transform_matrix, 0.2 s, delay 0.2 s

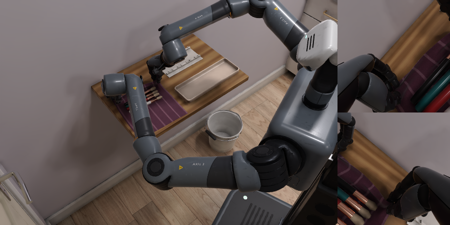R 631 -84 889, -3 1 -100, 94 -33 -4, 0, tips 16 38 124, 24 50 125, 6 47 124, -14 43 56. L 720 76 865, 0 1 -100, -81 58 0, 7, tips 18 -38 120, 25 -62 123, 6 -62 122, -13 -41 61. Base. Camera 61 722 1887, 34 -53 -78, -85 -52 -1
right matrix: 0.329 0.944 -0.033 0.631 0.944 -0.328 0.012 -0.084 0.001 -0.035 -0.999 0.889; gripper: 0.000; thumb: 0.016 0.038 0.124; index: 0.024 0.050 0.125; middle: 0.006 0.047 0.124; ring: -0.014 0.043 0.056
left matrix: -0.584 -0.811 0.004 0.720 -0.811 0.584 0.008 0.076 -0.008 0.001 -1.000 0.865; gripper: 0.007; thumb: 0.018 -0.038 0.120; index: 0.025 -0.062 0.123; middle: 0.006 -0.062 0.122; ring: -0.013 -0.041 0.061
base: 0.000 0.000 0.000

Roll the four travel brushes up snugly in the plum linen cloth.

right matrix: 0.329 0.944 -0.034 0.632 0.944 -0.328 0.012 -0.083 0.000 -0.036 -0.999 0.889; thumb: 0.020 0.066 0.112; index: 0.023 0.034 0.118; middle: 0.006 0.036 0.117; ring: -0.013 0.042 0.056
left matrix: -0.585 -0.811 -0.012 0.714 -0.811 0.584 0.015 0.082 -0.006 0.019 -1.000 0.860; gripper: 0.000; thumb: 0.019 -0.053 0.115; index: 0.024 -0.051 0.120; middle: 0.006 -0.053 0.120; ring: -0.013 -0.042 0.057
base: 0.000 0.000 0.001
